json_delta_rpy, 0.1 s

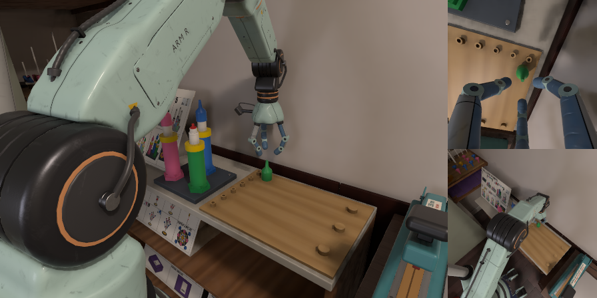R 519 280 113, 0 0 -100, 100 -4 0, 43, tips 0 -30 146, 25 15 146, -26 14 146. Base. Camera -22 -268 448, 52 75 -40, 81 -59 -5

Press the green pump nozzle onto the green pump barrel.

{}
